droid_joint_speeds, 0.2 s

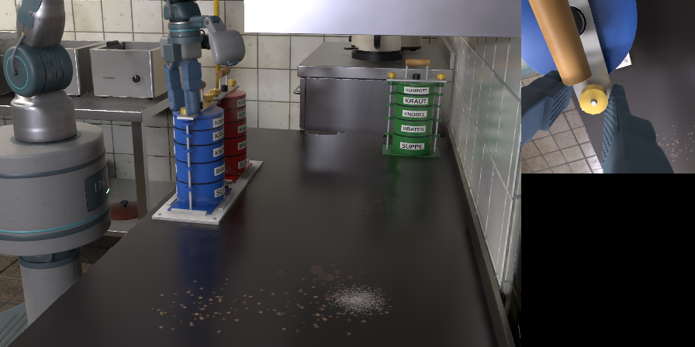R joints 27 15 109 -1 52 102, 471 -225 238, 6 -4 -100, 78 -62 7, 34. Torso joints 19. Base. Camera 771 -1426 505, -12 94 -32, 99 13 0

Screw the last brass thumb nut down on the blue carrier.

[0.01, 0.01, -0.02, 0.19, 0.04, -2.31, 0.62, 0.000, 0.000, 0.000, 0.00]
